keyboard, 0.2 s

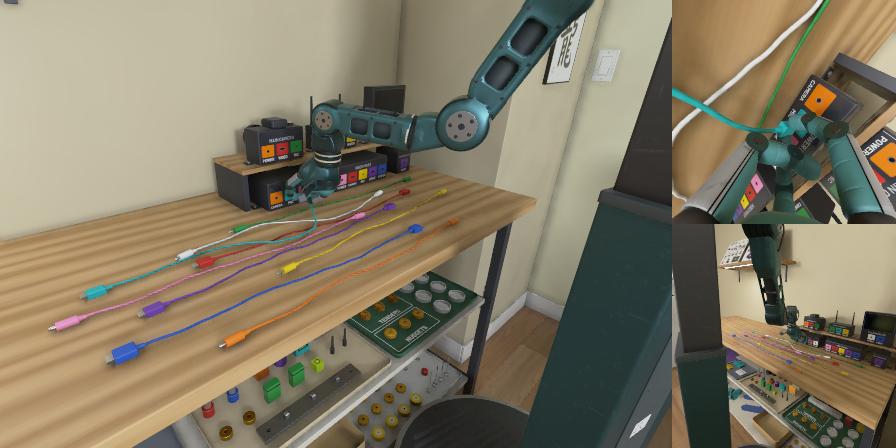R -85 332 877, -46 70 55, -45 -72 54, 24, tips 0 29 106, 13 8 152, -15 8 152. Base. Camera 370, 0 42 91, 100 -1 0

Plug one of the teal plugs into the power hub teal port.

> a3 f2 w3 x15
